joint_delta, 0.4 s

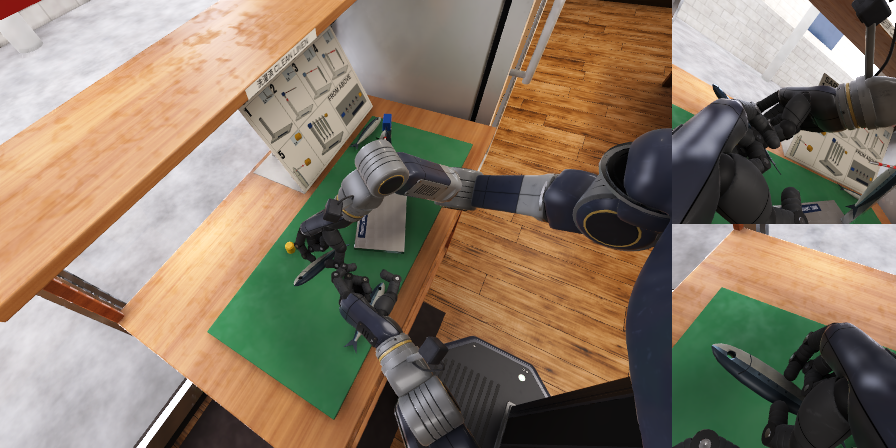R joints 15 58 -47 100 47 -96 63, 485 24 130, -20 46 -86, 98 7 -18, 12, tips 18 27 107, 18 65 108, 7 44 63, -10 42 57, -22 41 52. L joints -24 -17 1 137 17 -33 61, 391 -2 168, 36 -92 -18, -93 -33 -18, 26, tips 16 -19 106, 16 -75 108, 6 -43 74, -10 -40 66, -21 -39 59. Torso joints 464. Base. Camera 262 223 695, 36 -43 -83, -85 -51 -10

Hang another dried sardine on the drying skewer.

R484555649397730479488488t500505498i501493497m500500500r500500500l500501499 L588552428500429510780501t500501500m500500500r500500500l500500499 B500500500
